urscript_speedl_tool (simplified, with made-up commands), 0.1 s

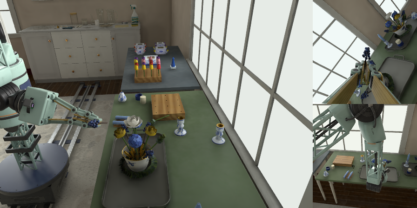R -226 431 673, 96 24 -17, -29 84 -46, 4. Base. Camera 689, -1 48 88, 100 3 0

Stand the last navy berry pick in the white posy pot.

speedl(in_tool([0.028, 0.103, 0.123, -0.09, 0.37, -0.54]), a=5)
rq_move(255)
set_base([0.000, 0.000, 0.00])
